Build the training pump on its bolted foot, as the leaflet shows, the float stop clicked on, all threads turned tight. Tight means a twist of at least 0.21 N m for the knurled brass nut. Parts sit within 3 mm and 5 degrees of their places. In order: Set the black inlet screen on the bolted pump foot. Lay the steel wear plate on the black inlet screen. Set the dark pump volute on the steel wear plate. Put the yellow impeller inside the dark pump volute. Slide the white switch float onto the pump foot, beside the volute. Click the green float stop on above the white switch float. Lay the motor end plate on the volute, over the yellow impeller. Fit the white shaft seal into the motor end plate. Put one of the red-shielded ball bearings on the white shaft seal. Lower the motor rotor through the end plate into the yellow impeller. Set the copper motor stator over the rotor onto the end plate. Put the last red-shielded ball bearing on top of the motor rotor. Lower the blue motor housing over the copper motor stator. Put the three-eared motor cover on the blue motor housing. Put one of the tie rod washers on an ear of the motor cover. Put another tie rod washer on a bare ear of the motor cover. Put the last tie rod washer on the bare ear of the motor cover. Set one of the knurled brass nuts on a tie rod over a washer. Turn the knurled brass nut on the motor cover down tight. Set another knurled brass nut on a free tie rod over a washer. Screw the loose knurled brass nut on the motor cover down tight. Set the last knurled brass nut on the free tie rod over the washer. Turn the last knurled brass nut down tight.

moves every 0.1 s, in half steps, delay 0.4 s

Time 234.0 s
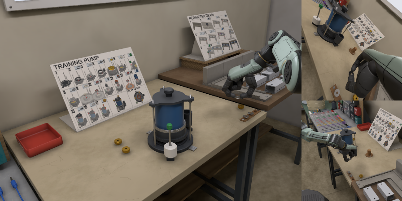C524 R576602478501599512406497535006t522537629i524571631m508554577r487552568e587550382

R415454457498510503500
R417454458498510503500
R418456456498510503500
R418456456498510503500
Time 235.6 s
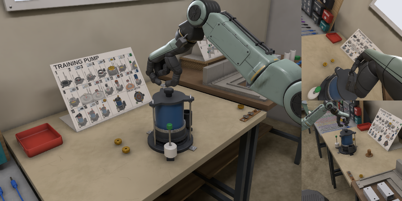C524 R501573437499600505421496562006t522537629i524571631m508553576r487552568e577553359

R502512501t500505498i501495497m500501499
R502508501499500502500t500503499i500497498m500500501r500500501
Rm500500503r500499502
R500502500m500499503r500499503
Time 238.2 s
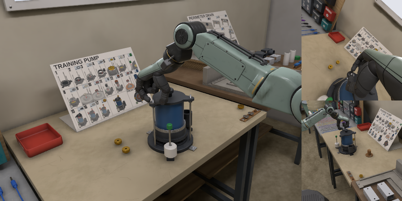C524 R495585434498600504422496563007t522536629i524573631m508553580r487551571e579553357

Rt500501500r500500504
R500492500m500500502
R500476500
R506462502t500499500i500501500
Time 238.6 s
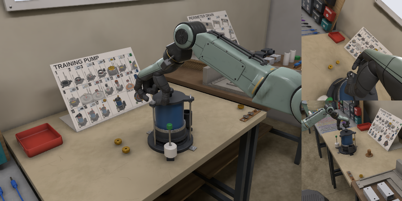C524 R495585434498600504422496563018t522530629i523581630m508552587r487549577e579553357

R517454508t500499500
R539458519500502500500
R565468533499504502500
R583484542
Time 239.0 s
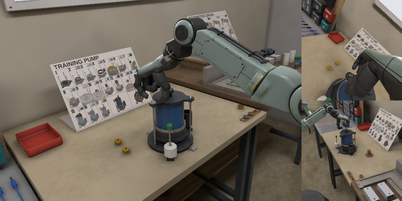C524 R496580435498600505422496563016t522531629i523581630m508552589r487549579e579553358

R593496546500504500500
R593508546
R591518545500504500500
R588530545498506499500
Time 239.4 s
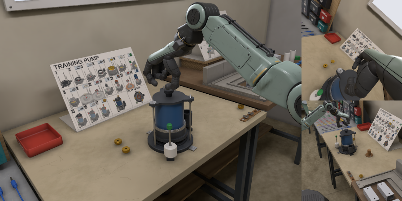C524 R508573441497600504424495564017t522530629i523582630m508552589r487549579e579553358

R588538545500506497500
R587542544501504498500
R583548542501504498500
R581550542500506497500
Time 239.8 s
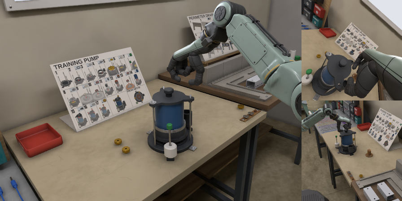C524 R529577451496600504426495567017t522530629i523582630m508552589r487549579e580553356

R581550542500506497500
R583548542501506498500
R583548542501506498500
R583546542
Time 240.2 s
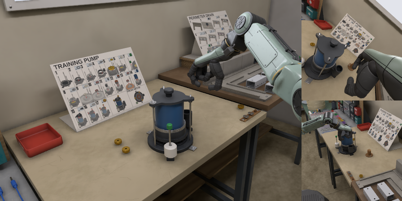C524 R547587460496600503428495569017t522530629i523582630m508552589r487549579e580553358

R583544542500504497500
R585540543
R587538544501504498500
R587538544500506500500
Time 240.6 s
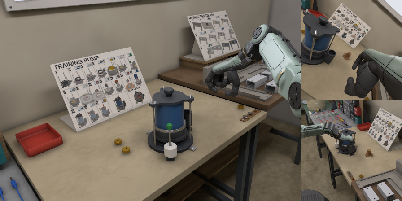C524 R566598470497600504430495572017t522530629i523582630m508552589r487549579e582553365

R585540543
R577544540501504498500
R567550534
R548546523500502497500
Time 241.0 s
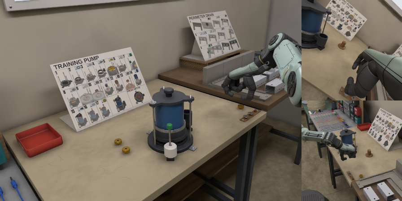C524 R585607479496600503433495574018t522530629i523582630m508552589r487549579e587551376

R522534511
R503520502
R498512499
R500506500
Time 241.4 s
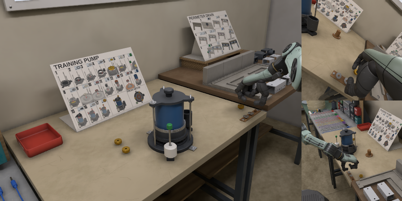C524 R600617487496600503434496575018t522530629i523582630m508552589r487549579e594547387

R500504500
hold
hold
hold
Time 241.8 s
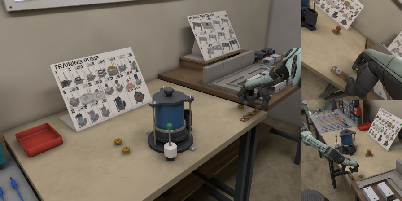C524 R601620487497600503434496575018t522530629i523582630m508552589r487549579e594547388

hold
R498514499
R498528499
R500528500
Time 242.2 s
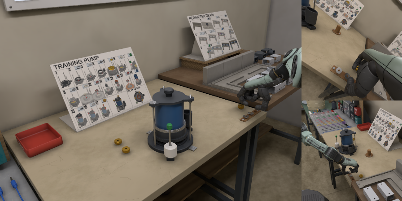C524 R601621487497600503434496575018t522530629i523582630m508552589r487549579e594547388

R500524500
R500518500
R500512500
R500506500
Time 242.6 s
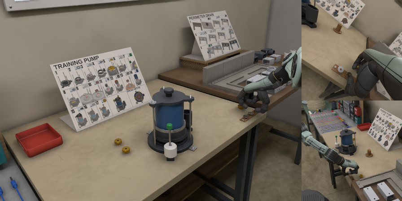C524 R600625487497600503434496575018t522530629i523582630m508552589r487549579e594547389

hold
hold
Rt500504500i500497500
Rt500505500i500495500
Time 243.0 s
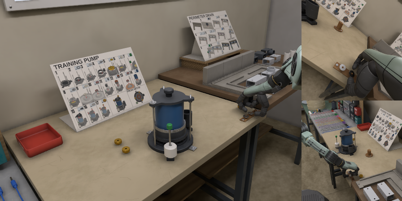C524 R600628487497600503434496575018t522530629i523582630m508552589r487549579e595546390

hold
Ri500495500
Rt500501500i500495500
Rt500502500i500495500
Rt500503500i500495500
